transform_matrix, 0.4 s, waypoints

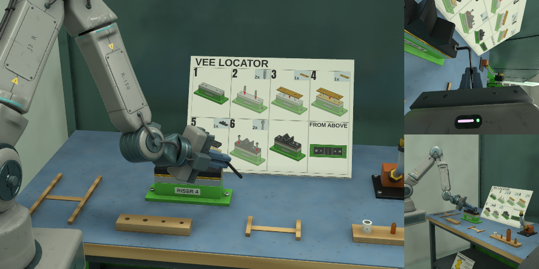R 424 -379 128, 59 -68 -43, 18 -40 90, 5. Base. Camera -792 -426 716, 92 7 -40, 7 -100 -1
matrix: 0.787 0.185 0.589 0.424 0.607 -0.404 -0.685 -0.379 0.111 0.896 -0.430 0.128; gripper: 0.005
base: 0.000 0.000 0.000

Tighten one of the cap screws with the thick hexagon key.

matrix: 0.788 0.189 0.586 0.425 0.607 -0.403 -0.685 -0.376 0.107 0.895 -0.432 0.127; gripper: 0.000
